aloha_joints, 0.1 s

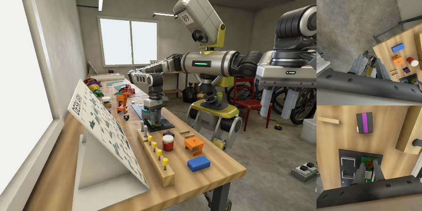R joints 73 26 -83 109 -105 94 -13, 380 -54 42, 0 0 -100, 100 6 0, 24. L joints 143 86 -125 117 -78 105 63, 329 391 209, 0 0 -100, 53 -85 0, 38. Torso joints 382. Base. Camera 796 471 352, -60 -73 -32, -77 64 -1
[2.501, 1.496, -2.175, 2.035, -1.365, 1.836, 1.107, 0.34, 1.266, 0.457, -1.446, 1.895, -1.837, 1.639, -0.223, 0.21, 0.382, 0.000, 0.000, 0.000]

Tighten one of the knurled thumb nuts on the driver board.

[2.501, 1.496, -2.174, 2.035, -1.365, 1.837, 1.107, 0.34, 1.248, 0.456, -1.426, 1.899, -1.850, 1.657, 0.029, 0.00, 0.382, 0.000, 0.000, 0.000]
